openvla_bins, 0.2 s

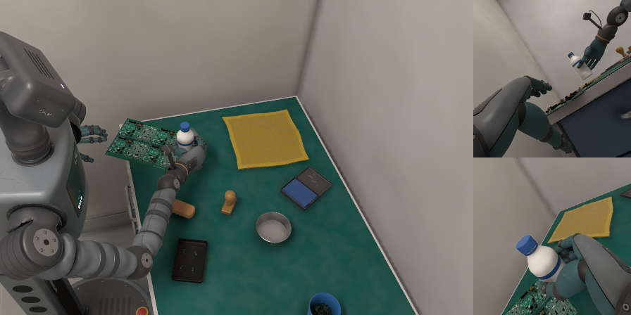R -161 -50 1396, -35 -47 81, 93 -24 27, 43, tips 15 17 124, 21 73 125, 4 75 125, -13 77 122, -28 71 109. L -465 -28 1466, 81 19 56, -54 63 56, 96, tips 16 12 123, 21 -105 124, 4 -106 125, -12 -107 122, -28 -104 102. Camera 1143, 7 -64 -77

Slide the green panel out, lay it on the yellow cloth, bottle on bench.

128 128 128 128 128 128 73 128 130 128 128 127 128 128 128 128 128 127 128 128 128 128 130 127 128 129 128 128 233 127 119 129 128 135 129 128 135 128 128 135 128 128 133 130
